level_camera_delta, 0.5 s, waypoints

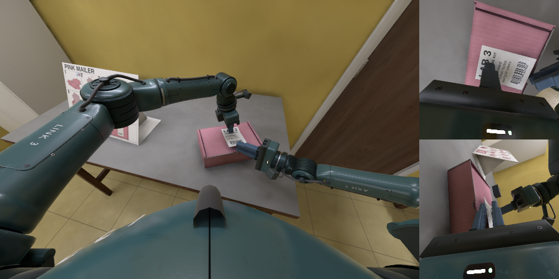R 112 400 327, -83 12 54, -3 -99 17, 13. L 89 411 428, 21 98 5, 23 0 -97, 0. Base. Head 0 48. Camera 1342, 0 74 67, 100 0 0

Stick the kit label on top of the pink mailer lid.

R510498483500500500500 L500506500500500500500
